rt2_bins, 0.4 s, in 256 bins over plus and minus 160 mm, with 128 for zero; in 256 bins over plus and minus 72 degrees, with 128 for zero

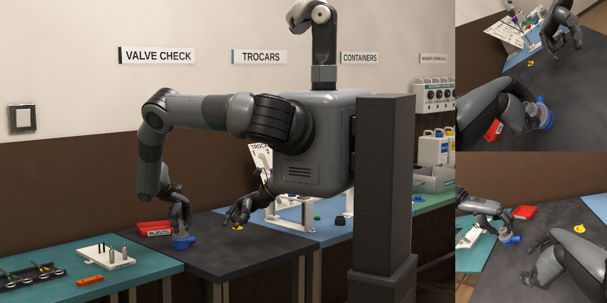R 425 -156 83, 18 70 -70, 87 -44 -22, 24, tips 17 19 123, 26 74 125, 6 44 75, -13 40 67. L 572 -74 72, -1 0 -100, -5 100 0, 25, tips 16 -27 123, 25 -69 125, 6 -68 124, -13 -41 58. Base. Camera -494 1283 574, 54 -83 -15, -84 -54 -1

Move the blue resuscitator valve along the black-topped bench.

0 128 128 128 128 128 128 191 128 128 128 128 128 128 128 128 128 128 128 128 90 122 152 129 127 129 226 129 126 127 128 129 127 128 129 128 128 127 127 128 128 128
